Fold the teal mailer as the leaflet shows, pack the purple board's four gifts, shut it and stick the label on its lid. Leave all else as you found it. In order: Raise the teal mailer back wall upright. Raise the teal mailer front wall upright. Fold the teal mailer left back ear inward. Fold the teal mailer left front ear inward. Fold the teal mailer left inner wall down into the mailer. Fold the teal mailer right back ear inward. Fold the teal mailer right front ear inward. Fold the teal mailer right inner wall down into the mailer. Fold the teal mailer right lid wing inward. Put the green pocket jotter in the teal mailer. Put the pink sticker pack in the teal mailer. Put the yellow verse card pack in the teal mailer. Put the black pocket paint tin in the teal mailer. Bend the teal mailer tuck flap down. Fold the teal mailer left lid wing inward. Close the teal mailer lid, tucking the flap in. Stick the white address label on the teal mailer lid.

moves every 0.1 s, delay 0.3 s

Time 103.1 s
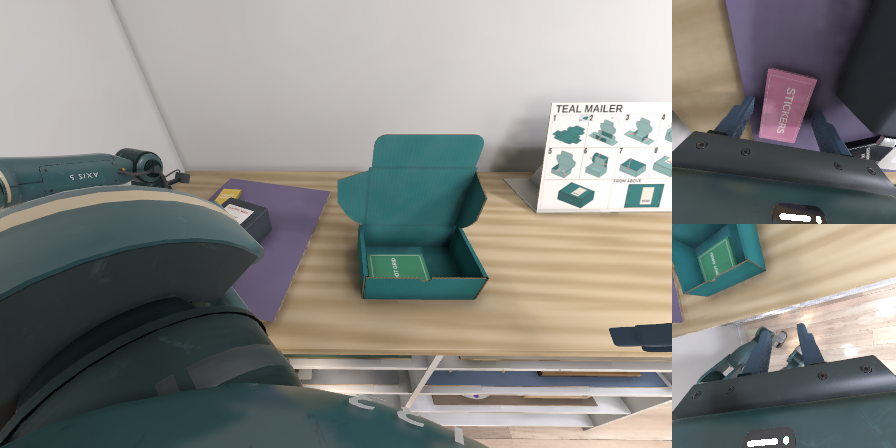C541 R588579285474589537596528498035e617545193 L402616364500600500589500454079e388534295 E547541

hold
hold
L500500500500499500497
hold
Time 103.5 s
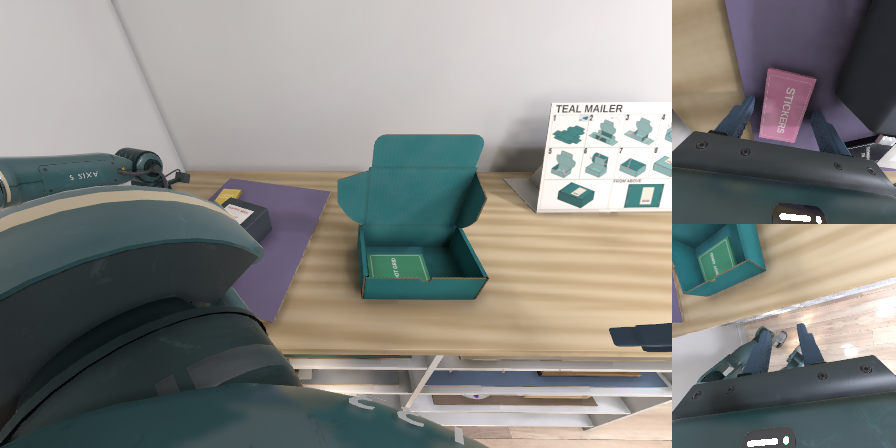C541 R588579285474589537596528498035e617545193 L402616364500600500588500453076e388534295 E547541

L500500500500500500497
hold
L500500500500500500497
hold
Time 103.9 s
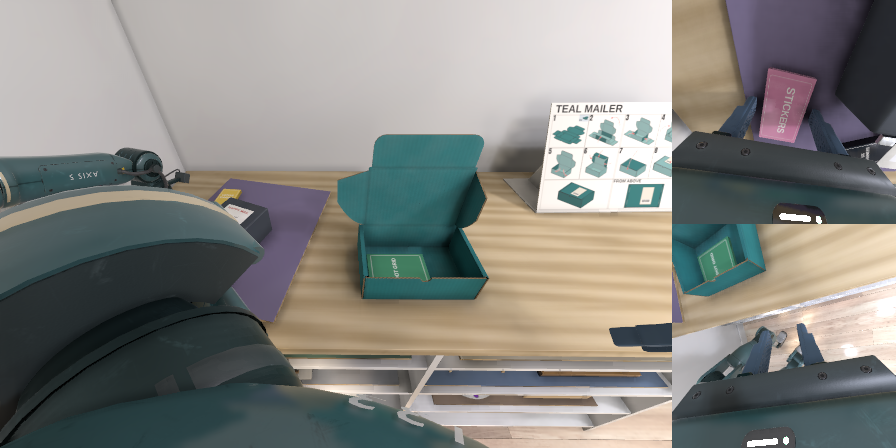C541 R588579285474589537596528498035e617545193 L402616364500600500589500454070e388534295 E547541

L500500500500500500497
hold
L500500500500500500497
hold
